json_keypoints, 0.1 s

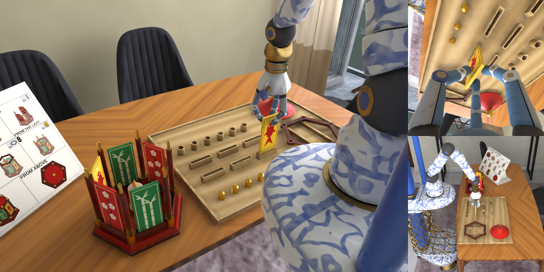R 422 -86 883, 1 0 -100, 100 1 1, 22, tips 0 -19 147, 17 10 146, -17 9 147. Base. Camera -162 483 1366, 71 -42 -57, -52 -86 -1
{"arm": {"points": [421.1, -85.7, 1003.4, 400.6, -86.3, 883.3, 443.1, -86.0, 883.6], "thumb": [0.0, -18.7, 146.8], "index": [16.9, 9.9, 146.2], "middle": [-16.8, 9.5, 146.6]}, "base": [0.0, 0.0, 0.000]}

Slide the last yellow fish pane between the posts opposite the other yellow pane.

{"arm": {"points": [419.8, -85.6, 1002.0, 403.2, -86.1, 881.9, 437.9, -85.9, 882.1], "thumb": [0.0, -13.7, 146.8], "index": [13.9, 7.9, 146.2], "middle": [-12.8, 7.5, 146.6]}, "base": [0.0, -0.1, 0.000]}
